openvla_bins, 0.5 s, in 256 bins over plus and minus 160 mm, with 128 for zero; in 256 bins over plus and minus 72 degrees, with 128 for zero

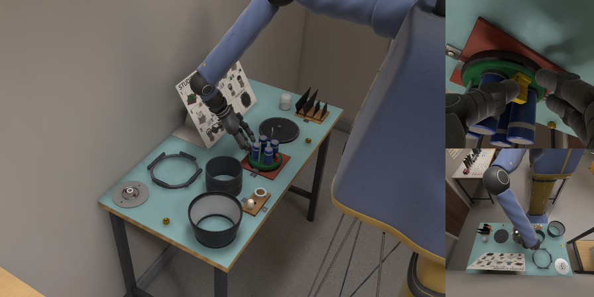R 106 -11 1939, 55 68 48, 1 -58 81, 24, tips 0 -12 175, 15 27 178, -15 42 179. Base. Camera 2070, 0 -76 -65

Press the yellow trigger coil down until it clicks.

120 123 130 128 128 128 44 128 128 128 128 128 128 128 128 128 128 128 128
